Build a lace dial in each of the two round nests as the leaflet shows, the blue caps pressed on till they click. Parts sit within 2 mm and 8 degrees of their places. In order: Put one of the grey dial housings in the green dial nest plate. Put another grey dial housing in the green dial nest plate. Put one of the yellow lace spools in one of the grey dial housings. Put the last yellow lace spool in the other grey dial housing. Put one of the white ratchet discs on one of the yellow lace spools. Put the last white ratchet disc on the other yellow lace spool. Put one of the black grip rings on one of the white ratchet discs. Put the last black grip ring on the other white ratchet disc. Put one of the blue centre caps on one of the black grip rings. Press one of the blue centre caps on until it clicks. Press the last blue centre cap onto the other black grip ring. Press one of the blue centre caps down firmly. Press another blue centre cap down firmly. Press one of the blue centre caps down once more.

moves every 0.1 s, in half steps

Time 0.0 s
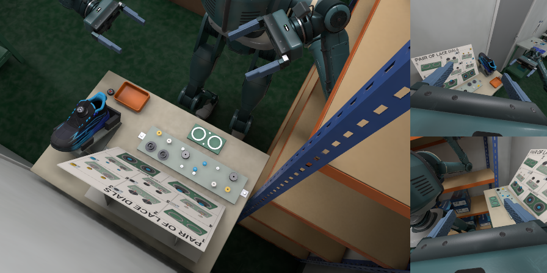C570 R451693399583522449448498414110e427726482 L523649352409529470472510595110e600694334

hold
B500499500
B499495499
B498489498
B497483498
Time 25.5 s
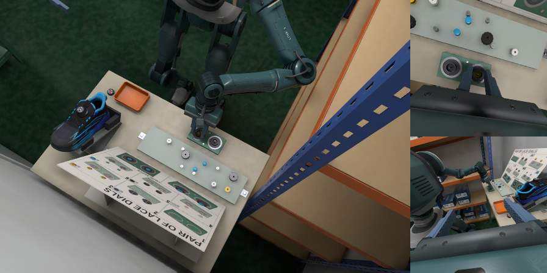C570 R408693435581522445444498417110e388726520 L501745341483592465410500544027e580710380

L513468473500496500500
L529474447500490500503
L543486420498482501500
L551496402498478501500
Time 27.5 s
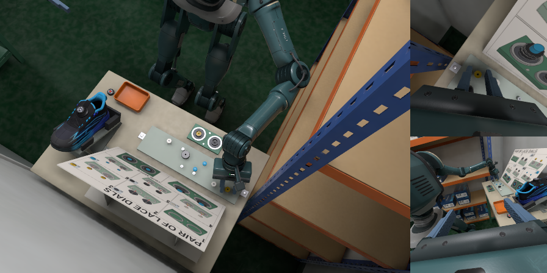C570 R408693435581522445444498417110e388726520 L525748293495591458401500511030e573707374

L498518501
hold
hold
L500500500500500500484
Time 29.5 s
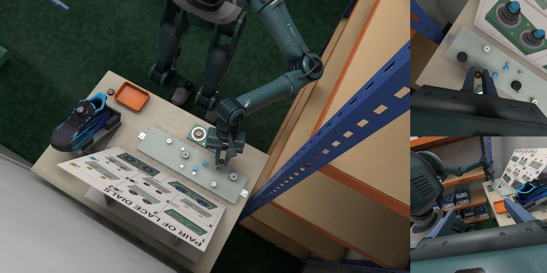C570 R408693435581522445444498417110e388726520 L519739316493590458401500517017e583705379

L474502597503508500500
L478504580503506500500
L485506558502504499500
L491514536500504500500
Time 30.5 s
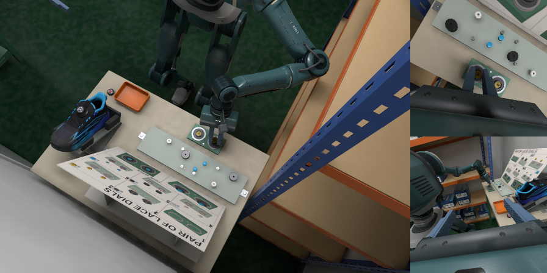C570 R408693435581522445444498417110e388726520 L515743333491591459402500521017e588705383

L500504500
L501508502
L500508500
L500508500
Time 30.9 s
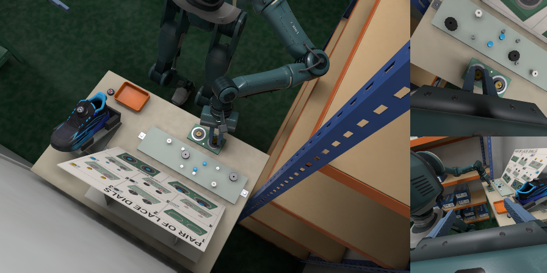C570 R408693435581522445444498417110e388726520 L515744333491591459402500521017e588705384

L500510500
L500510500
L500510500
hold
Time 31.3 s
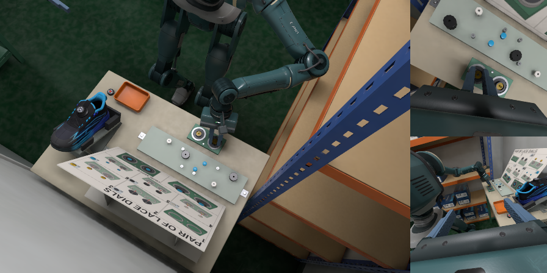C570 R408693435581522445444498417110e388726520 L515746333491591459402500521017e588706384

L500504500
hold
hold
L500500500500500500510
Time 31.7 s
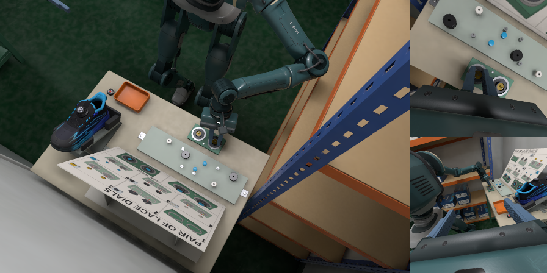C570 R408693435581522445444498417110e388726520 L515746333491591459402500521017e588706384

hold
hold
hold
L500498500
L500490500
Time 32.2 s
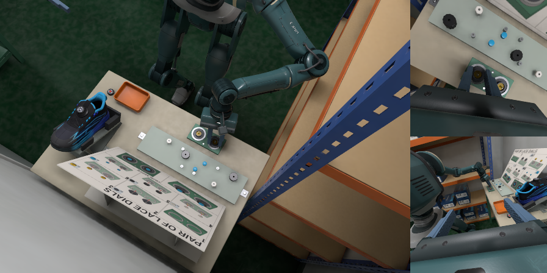C570 R408693435581522445444498417110e388726520 L515746333491591459402500521027e588706384

L497478500
L483470500500504500500
L461468501502510499503
L432480502502518499500
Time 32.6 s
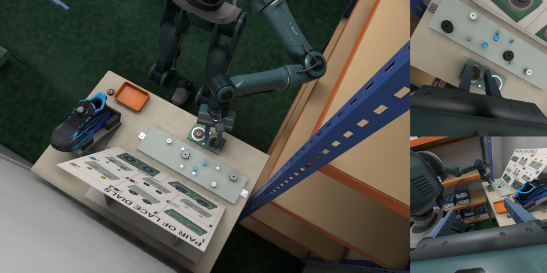C570 R408693435581522445444498417110e388726520 L511741333490591459403500524029e585706381

L405492501502524499500
L392498501503528498500
L391500502503528498500
L401500502502528499500
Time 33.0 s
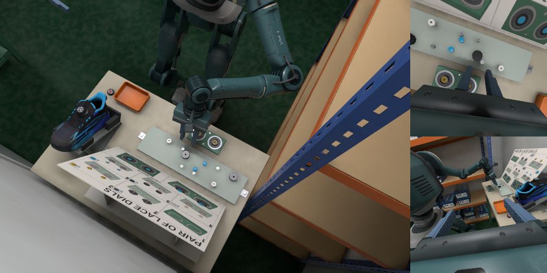C570 R408693435581522445444498417110e388726520 L490740334484592464409500542030e567712374

L415502502502526499500
L440508501500516500500
L462514502
L484510502500502500500
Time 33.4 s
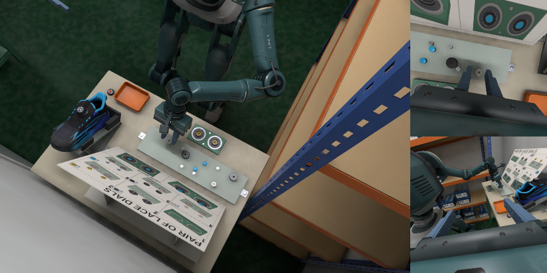C570 R408693435581522445444498417110e388726520 L476742334480592467415500553030e555714372

hold
L500500500
hold
L502502499
L500514500
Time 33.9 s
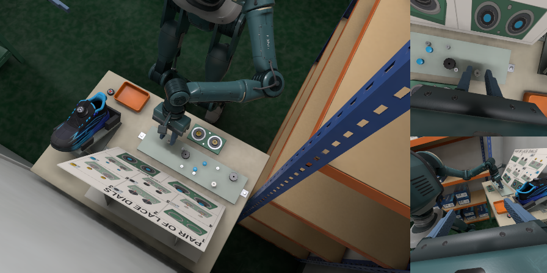C570 R408693435581522445444498417110e388726520 L475743334480592467416500554030e555714372

L500526500
L500528500
L500522500
L500512500
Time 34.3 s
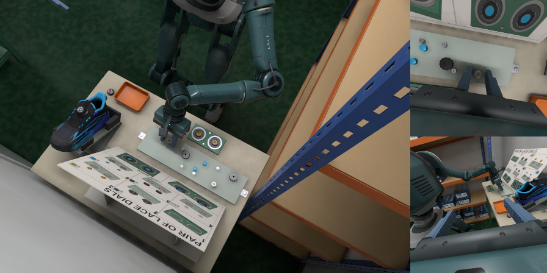C570 R408693435581522445444498417110e388726520 L475748334480592468416500554030e555715373

hold
hold
L500500500500500500483
hold
hold
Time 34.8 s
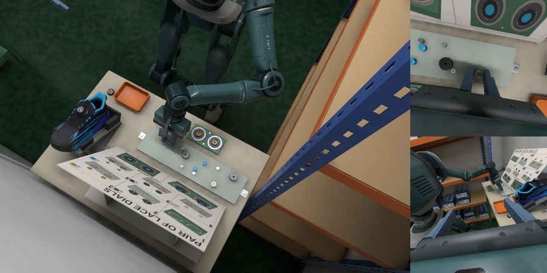C570 R408693435581522445444498417110e388726520 L475748334480592468416500553018e555716373

hold
hold
L500500500500500500495
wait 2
L500492500
L500482500
L507468503
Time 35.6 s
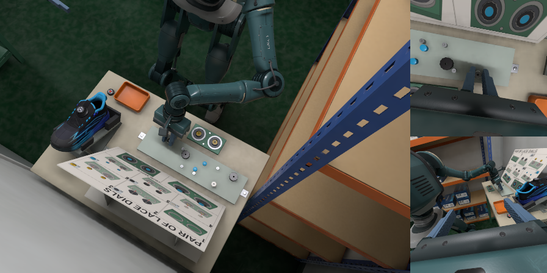C570 R408693435581522445444498417110e388726520 L475746334480592468416500554017e555715372

L519458506
L548468512501498502500
L576486520501496502500
L586498524500496500500
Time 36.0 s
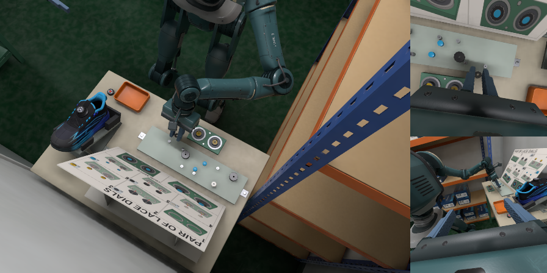C570 R408693435581522445444498417110e388726520 L485740337480592467415500552017e564712373

L581500523
L564504518502498499500
L547508513
L527516507500498500500
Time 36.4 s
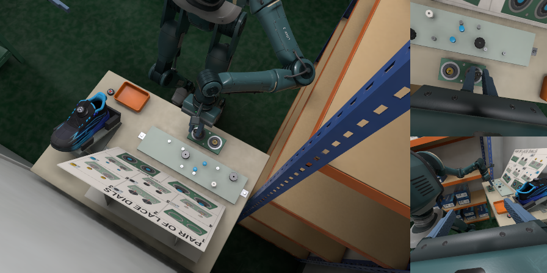C570 R408693435581522445444498417110e388726520 L499740341480592467414500551017e579708379

L512520503
L504514502
hold
hold
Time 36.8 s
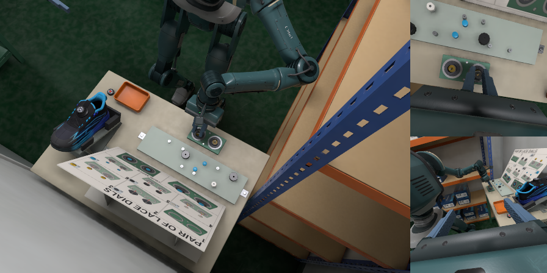C570 R408693435581522445444498417110e388726520 L500743341481592466414500551017e581708380

hold
L500502500
L500504500
L500506500
L500508500
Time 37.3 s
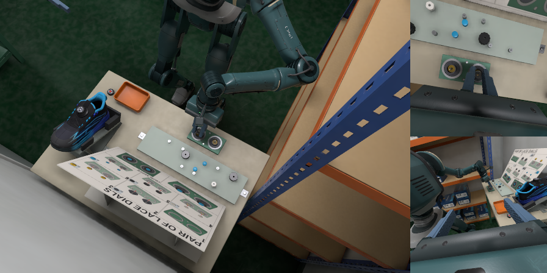C570 R408693435581522445444498417110e388726520 L500744341481592466414500551017e581709380

L500510500
L500510500
L500508500
L500508500
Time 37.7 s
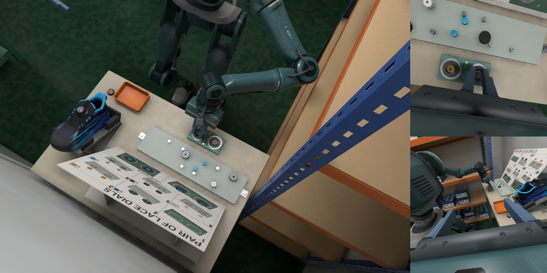C570 R408693435581522445444498417110e388726520 L500746341481592466414500551017e581709381

hold
hold
hold
L500500500500500500510
hold
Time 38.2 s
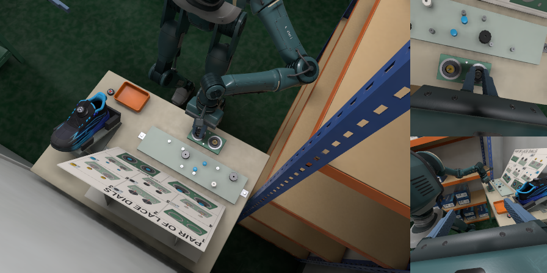C570 R408693435581522445444498417110e388726520 L500746341481592467414500551020e581709381

hold
hold
L500494500
L500484500
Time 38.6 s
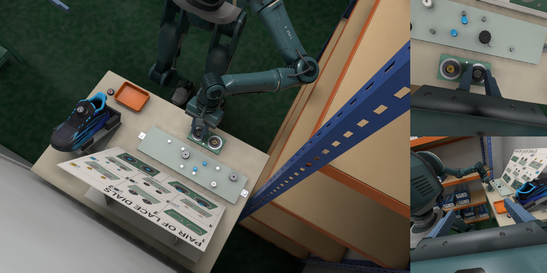C570 R408693435581522445444498417110e388726520 L500746341481592467414500551027e581709381

L501474492500498500500
L507468478500496500500
L515474455500492500503
L523486429498484501500
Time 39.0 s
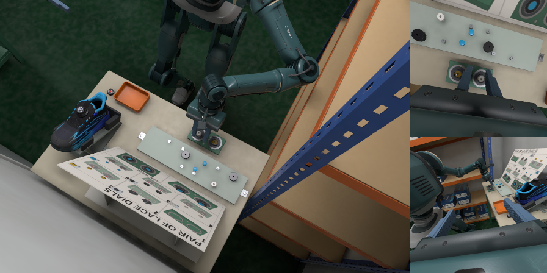C570 R408693435581522445444498417110e388726520 L503740335482592466412500547030e581707379

L526496410498480501500
L529500403497478500500
L529500403497478500500
L530500405496478501500
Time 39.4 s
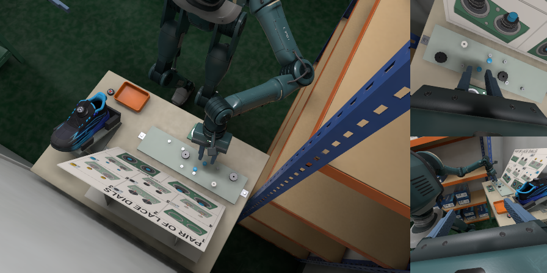C570 R408693435581522445444498417110e388726520 L509740314487592462405500532030e576707376

L528500409496480501500
L525500418496480501500
L519504437497484500500
L513512459
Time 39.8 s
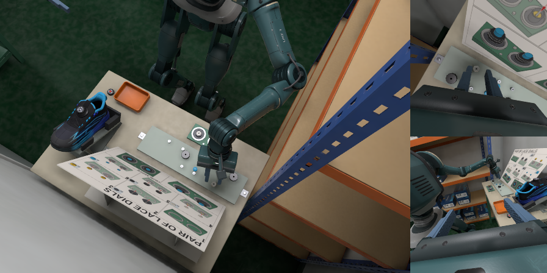C570 R408693435581522445444498417110e388726520 L513741299492591459402500519030e570706373

L507514478
hold
L502502499
hold
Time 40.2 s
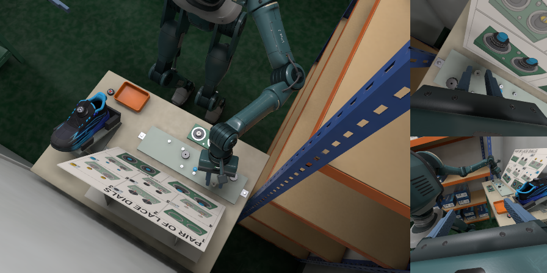C570 R408693435581522445444498417110e388726520 L514742297492591459402500520030e569706372

hold
L497514500
L497526500
L497530500
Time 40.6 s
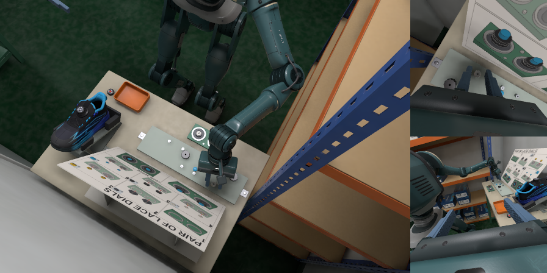C570 R408693435581522445444498417110e388726520 L514746297492591459402500519030e569707373

L500522500
L500512500
hold
hold
L498500501500498500484
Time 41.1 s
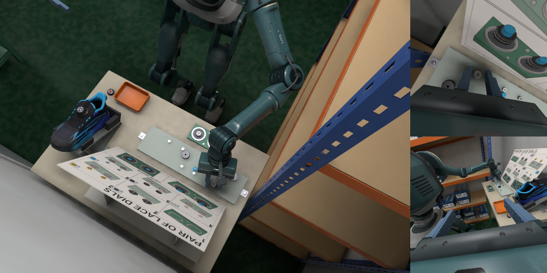C570 R408693435581522445444498417110e388726520 L514748297492591459402500519030e569708373

hold
L500500500
hold
hold
L500500500500500500496
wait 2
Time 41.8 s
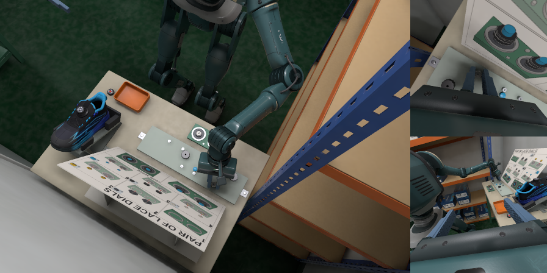C570 R408693435581522445444498417110e388726520 L514748297493591459402500519017e569708373

L500492500
L500482500
L500466507
L501458522
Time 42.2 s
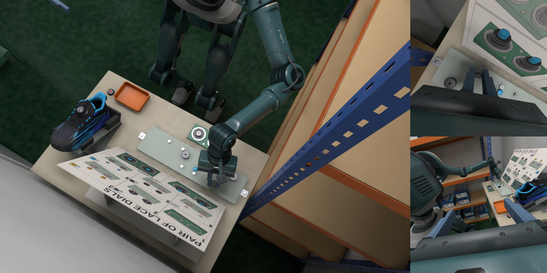C570 R408693435581522445444498417110e388726520 L513743298492591459402500519017e569707373

L502468550
L503486579501498502500e542506524
L504498595501496502500
L504500598501494502500
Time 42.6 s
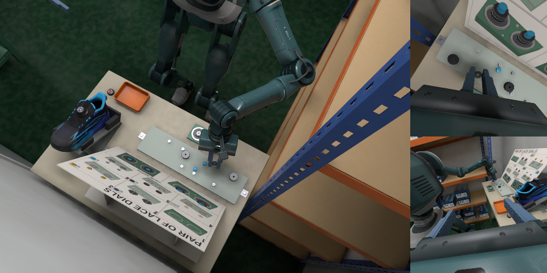C570 R408693435581522445444498417110e388726520 L514740315493591458401500517017e577707377

L503502594
L503502584502496499500
L502506565
L503510545
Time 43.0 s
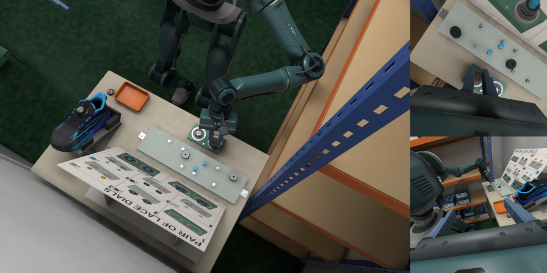C570 R408693435581522445444498417110e388726520 L515740331494591458401500515017e585706382

L501516526
L499518513
L499514506
hold
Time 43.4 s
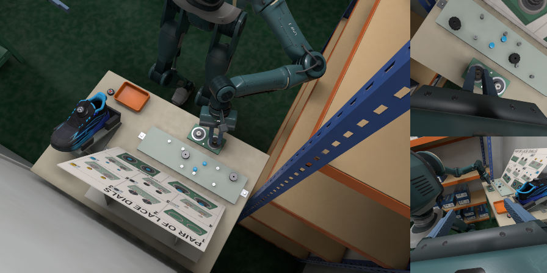C570 R408693435581522445444498417110e388726520 L515743333494591458401500515017e586707383

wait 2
L500502500
L502504499
L500506500
L500508500
